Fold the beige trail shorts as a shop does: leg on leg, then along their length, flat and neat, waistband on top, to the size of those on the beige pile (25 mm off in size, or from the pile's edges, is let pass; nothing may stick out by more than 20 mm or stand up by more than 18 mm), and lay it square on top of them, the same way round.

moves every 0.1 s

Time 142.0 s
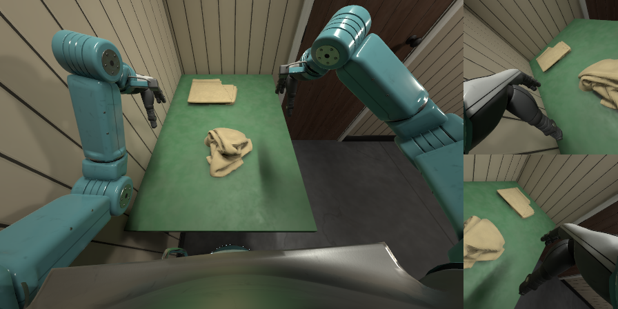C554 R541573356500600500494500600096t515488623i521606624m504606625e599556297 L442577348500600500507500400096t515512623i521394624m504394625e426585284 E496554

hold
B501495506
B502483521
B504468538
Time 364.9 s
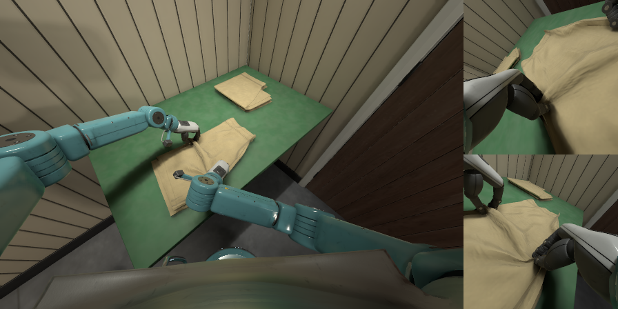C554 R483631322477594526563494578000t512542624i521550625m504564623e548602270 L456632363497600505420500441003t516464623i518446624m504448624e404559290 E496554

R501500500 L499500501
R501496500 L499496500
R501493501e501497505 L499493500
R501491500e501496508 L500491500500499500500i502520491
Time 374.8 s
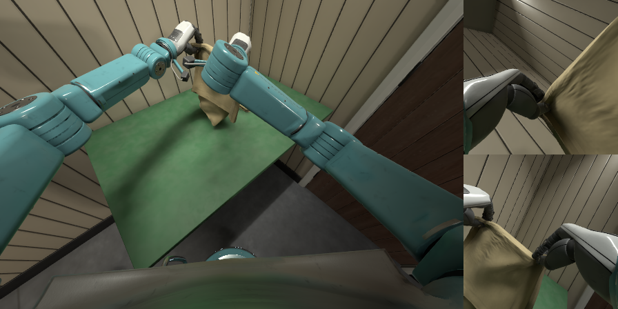C554 R502554375497576565544442569000t508546622i521549625m504565623e554567304 L470555413529555578464582455002t517464624i521446625m505448626e418546299 E496554

hold
hold
hold
hold
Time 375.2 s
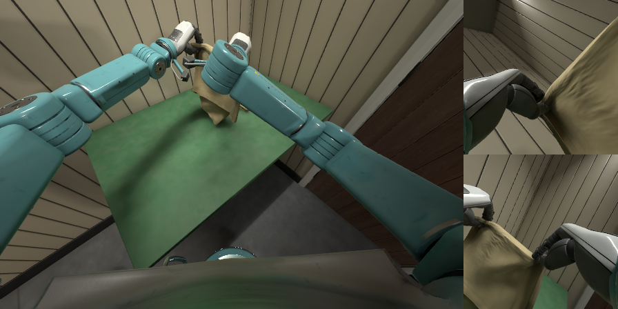C554 R502554375497576565544442569000t508546622i521549625m504565623e554567304 L470555413529555578464582455002t517464624i521446625m505448626e418546299 E496554

hold
hold
hold
hold
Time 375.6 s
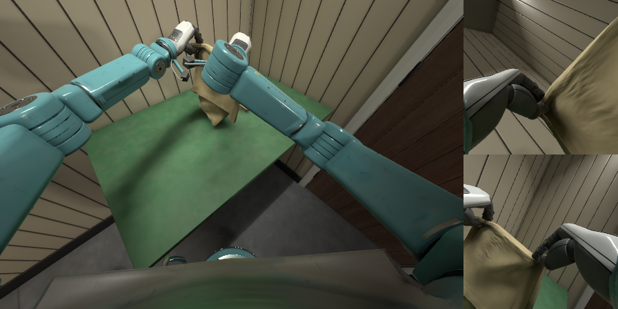C554 R502554375497576565544442569000t508546622i521549625m504565623e554567304 L470555413529555578464582455002t517464624i521446625m505448626e418546299 E496554

R501505500502499503500 L501498500501499501500
R501511499504499506500 L502497499502499503500
R502514499504498508500 L502497498503500505500
R501513499504498508500 L502495498503500505500
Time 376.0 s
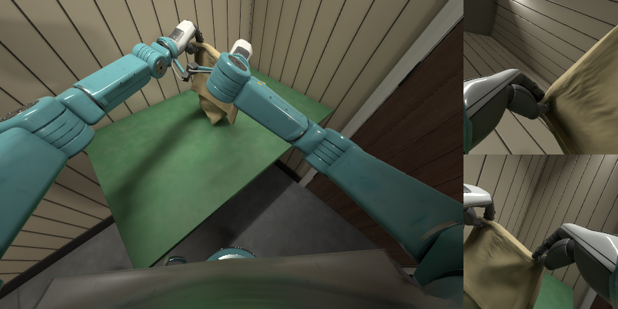C554 R503558375491573568546443568000t508546622i521549625m504565623e556571301 L470554412527555579461581457002t517464624i521446625m505448626e418548299 E496554

R501513499504499508500 L501496498503499505500
R501514499504499507500 L502496498503499504500
R501514500504498507500 L502496498503500504500
R500514501504498507500t511526487 L502496498503500505500
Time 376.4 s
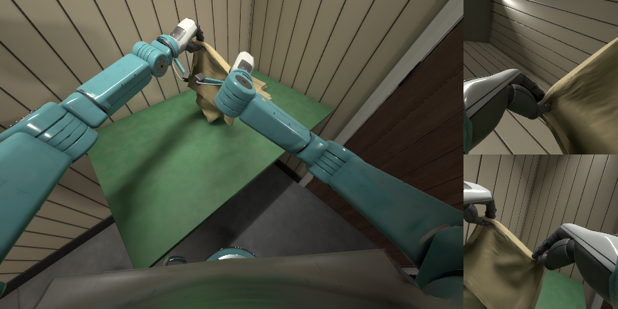C554 R503564375481567572551444565000t508546622i521548625m504565623e560577298 L471552412522553582455580460002t517464624i521446625m505448626e419551298 E496554

R500513501504498508500 L501496498503499505500
R499513502505498507500e509509493 L502496498503499504500
R498513503505497507500 L502497499503499504500
R498513503504497507500 L502496499503500505500
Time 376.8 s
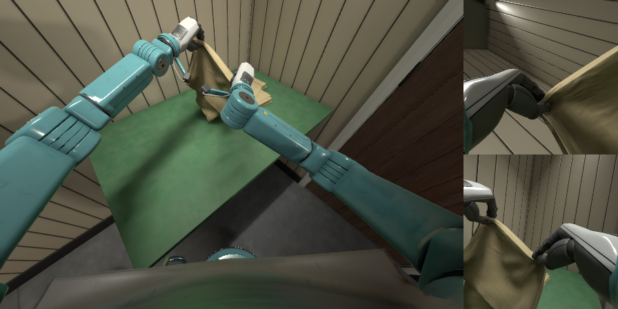C554 R502569376472559575555445563000t507547621i521548625m504565623e563582295 L471551411518551584450578463002t517464624i521446625m505448626e419553298 E496554

R498513503504498507500 L502496498503500505500
R498512504505498507500 L501495498503499504500
R497512504505497507500 L502496498503499504500
R497512504504497507500 L502496498503499505500
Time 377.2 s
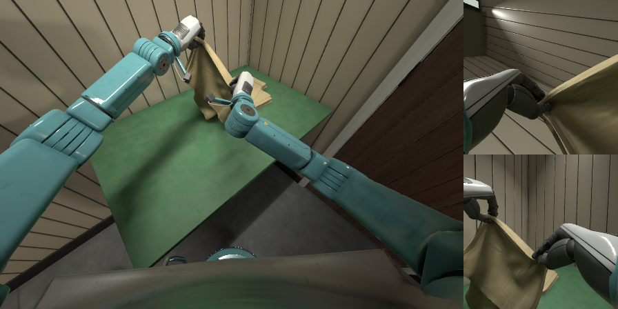C554 R500574378463551578558447562000t507548621i521548625m504565623e564586291 L472549411514549586445576466002t517464624i521446625m505448626e420555298 E496554

R496512505504497507500i497478488 L502496498503499505500
R496511505505497507500 L501496498503499504500
R496511505505497506500 L501496498503499504500
R496510506505497506500 L502496498503499504500
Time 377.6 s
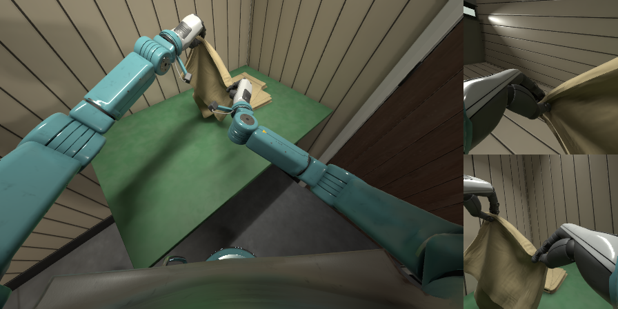C554 R498579380455542579561449561000t509554619i520537620m504568624e564588289 L472548410509546588441574468002t518464624i521446626m505449626e420556297 E496554

R495510507505497506500t509517490i499490494m500492497 L502497498503499504500
R494510507505497507500 L502497498503499504500
R494509507505497507500t509517491 L502497498503499505500
R495508507505497506500 L502496498503499504500
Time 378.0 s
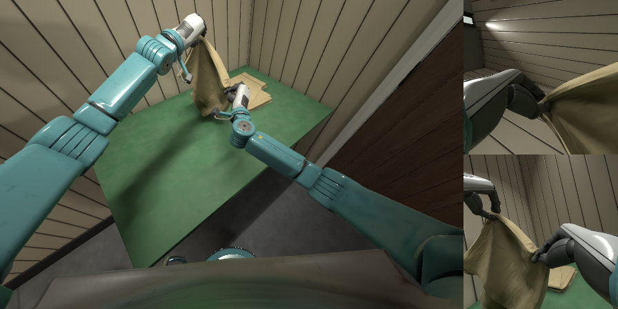C554 R496582384448531580563450560000t509555618i520537620m504568624e562590287 L473547409505543590436571470002t518464624i521446626m505449626e421558297 E496554

R497505504
R498502501 L501499499501500501500
hold
R500500500
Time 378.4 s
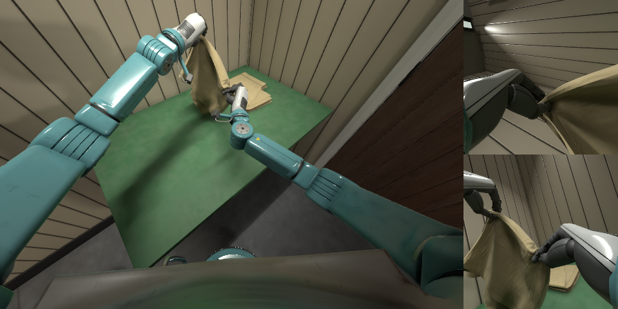C554 R495584385446528580563451560000t509555619i520537620m504568624e561590287 L473546409503541591435570471002t518464624i521446626m505449626e422558297 E496554

hold
hold
hold
hold
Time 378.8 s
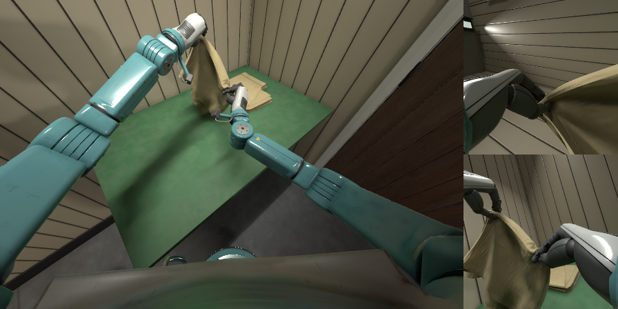C554 R495584385446528580563451560000t509555619i520537620m504568624e561590287 L473546409503541591435570471002t518464624i521446626m505449626e422558297 E496554

hold
hold
hold
hold
hold
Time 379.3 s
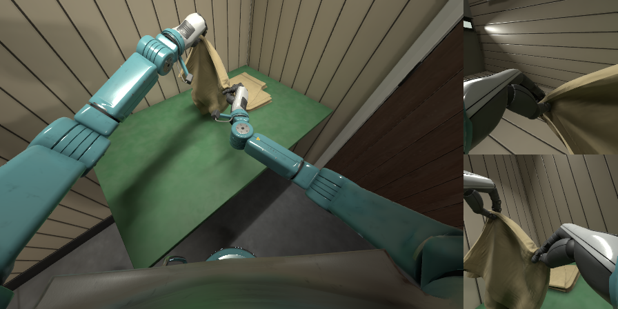C554 R495584385446528580563451560000t509555619i520537620m504568624e561590287 L473546409503541591435570471002t518464624i521446626m505449626e422558297 E496554

hold
hold
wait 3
L503496496501500501500
L506492493502500502500
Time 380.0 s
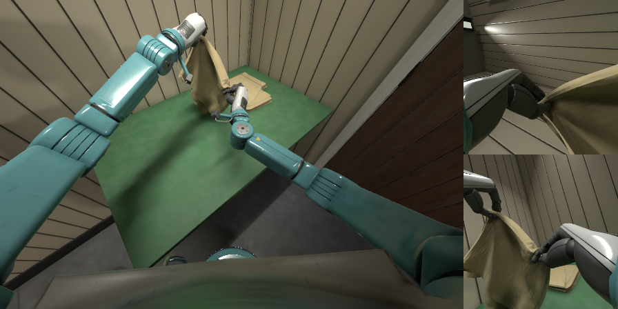C554 R495584385446528580563451560000t509555619i520537620m504568624e561590287 L473546409503541591434570471002t518464624i521446626m505449626e422559297 E496554

L508491491503500503500
L508492491504500503500
L507493491503500502500
L507492492503500502500
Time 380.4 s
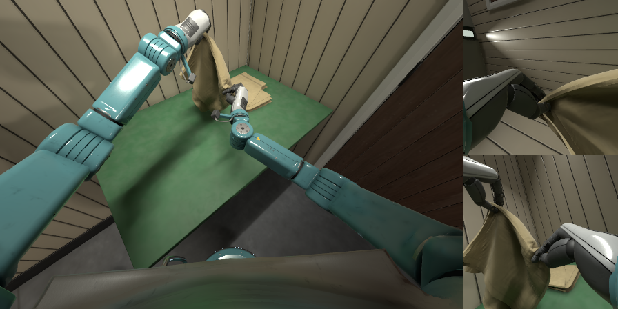C554 R495584385446528580563451560000t509555619i520537620m504568624e561590287 L477542405502537593432568474002t518464624i521446626m505449626e422562296 E496554

L507492491503500503500
L508493491503500503500
L508493491503500503500
L509493490504500502500
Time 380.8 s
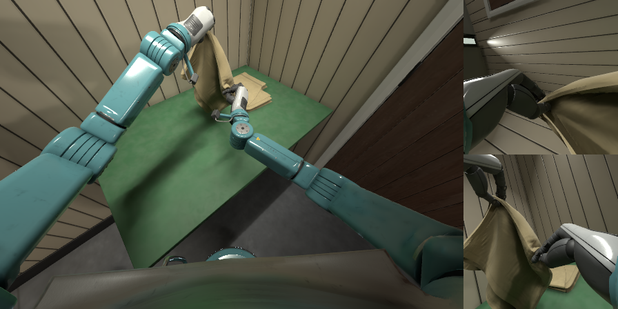C554 R495584385446528580563451560000t509555619i520537620m504568624e561590287 L480539401500533594429566477002t518464624i521446626m505449626e423563296 E496554

L508494490503500502500
L508495491503500502500
L505496494
hold
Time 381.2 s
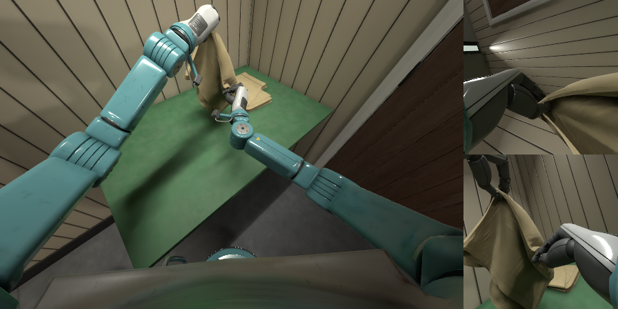C554 R495584385446528580563451560000t509555619i520537620m504568624e561590287 L483537398499529596427566479002t518464624i521446626m505449626e424566295 E496554

hold
hold
L500499500
hold
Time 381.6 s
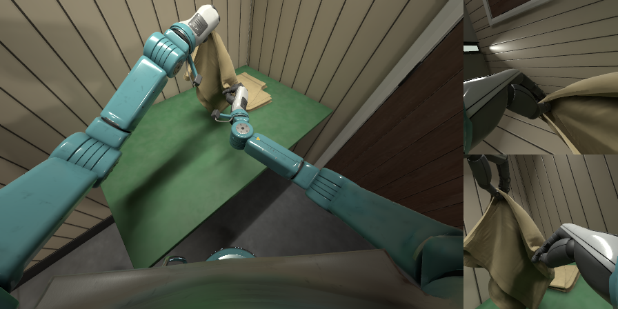C554 R495584385446528580563451560000t509555619i520537620m504568624e561590287 L483537398499529596427566479002t518464624i521446626m505449626e424566295 E496554

hold
hold
hold
hold
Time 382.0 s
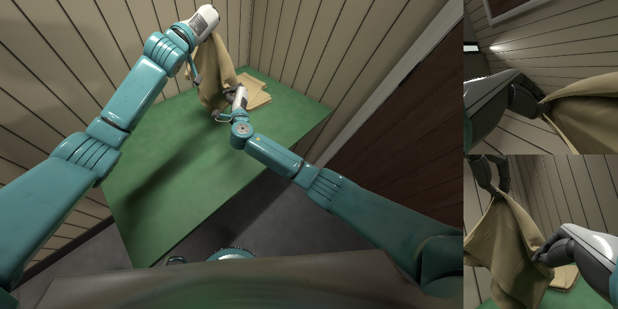C554 R495584385446528580563451560000t509555619i520537620m504568624e561590287 L483537398499529596427566479002t518464624i521446626m505449626e424566295 E496554

hold
hold
hold
hold
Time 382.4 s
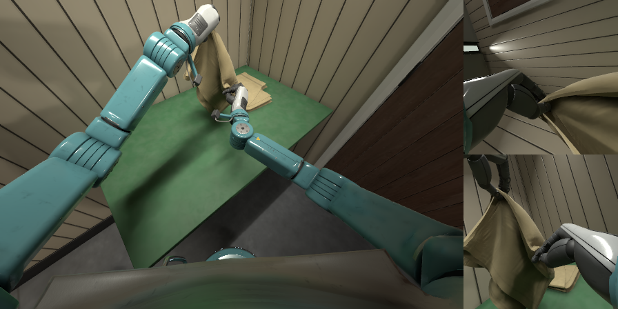C554 R495584385446528580563451560000t510555619i520537620m504568624e561590287 L483537398499529596427566479002t518464624i521446626m505449626e424566295 E496554

hold
hold
hold
hold
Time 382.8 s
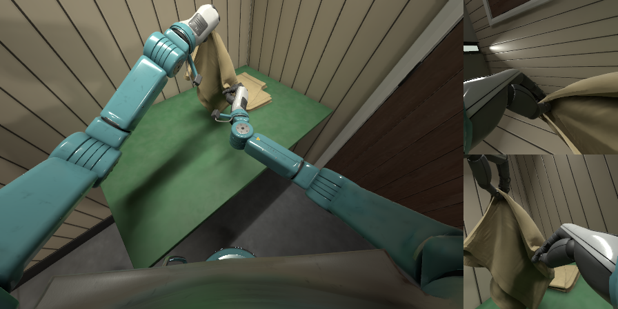C554 R495584385446528580563451560000t509555619i520537620m504568624e561590287 L483537398499529596427566479002t518464624i521446626m505449626e424566295 E496554

hold
hold
hold
hold
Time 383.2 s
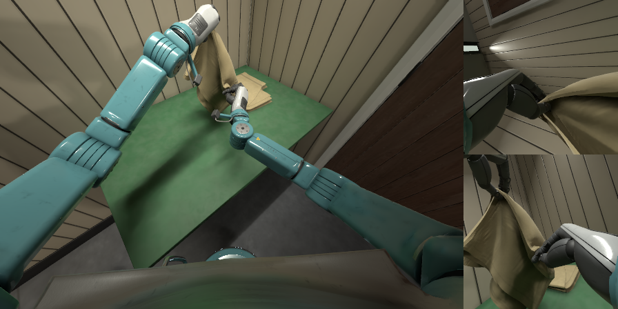C554 R495584385446528580563451560000t509555619i520537620m504568624e561590287 L483537398499529596427566479002t518464624i521446626m505449626e424566295 E496554

hold
hold
hold
hold
hold
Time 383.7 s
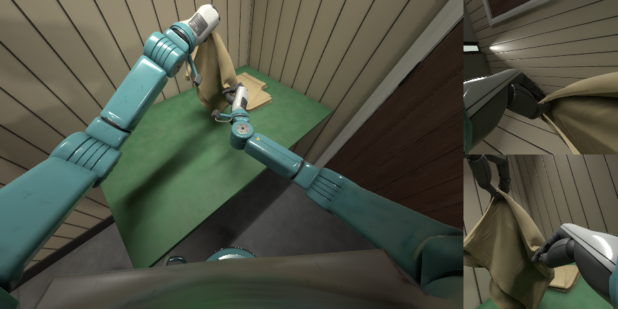C554 R495584385446528580563451560000t509555619i520537620m504568624e561590287 L483537398499529596427566479002t518464624i521446626m505449626e424566295 E496554

hold
hold
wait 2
Rt508509496i500497498m501496499
Rt504480507i502524508m501511502
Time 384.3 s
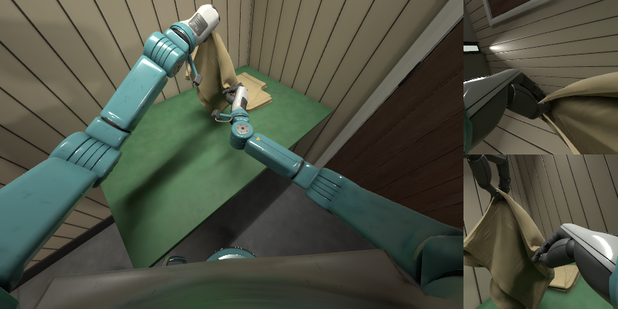C554 R495584385446528580563451560000t509555619i520538620m504568624e561590287 L483537398499529596427566479002t518464624i521446626m505449626e424566295 E496554

Rt500454508i503548508m501524502
Rt500445505i502558504m500529500
Rt505453501m500522499
Ri499524496
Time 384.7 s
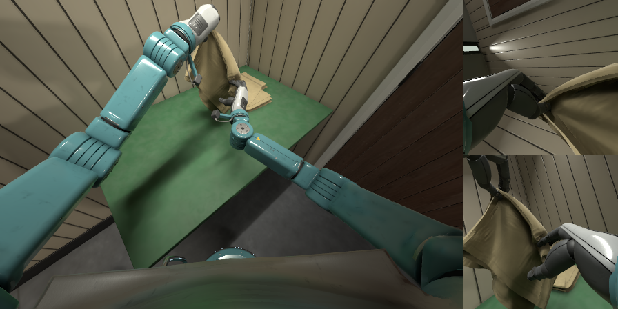C554 R495584385446528580563451560073t510505626i522591627m504596626e561590287 L483537398499529596427566479002t518464624i521446626m505449626e424566295 E496554

Ri499513496m500505499
Ri499509497
Ri499507498
Rm500498501
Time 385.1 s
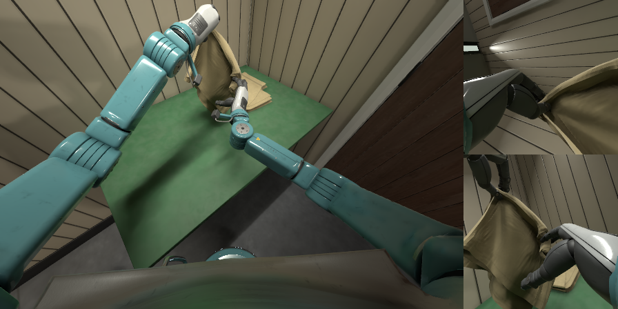C554 R495584385446528580563451560093t515495625i521602624m504603624e561590287 L483537398499529596427566479002t518464624i521446626m505449626e424566295 E496554

Rm500497501
Ri500501500m501496501
Rm501496501
Ri500499500m501496501
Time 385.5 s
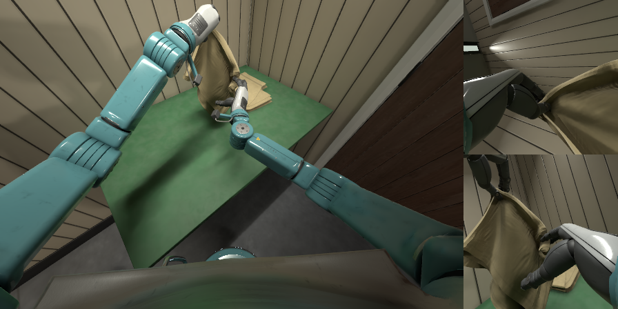C554 R495584385446528580563451560092t515495625i521603624m504601625e561590287 L483537398499529596427566479002t518464624i521446626m505449626e424566295 E496554

Ri500499500m501496500
Ri500499500
Ri500499500
Ri499499500
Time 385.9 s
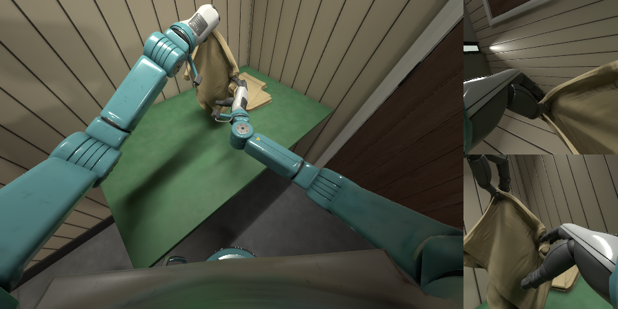C554 R495584385446528580563451560090t515495625i522600625m504598625e561590287 L483537398499529596427566479002t518464624i521446626m505449626e424566295 E496554

hold
hold
Rm501500500
Ri499500501
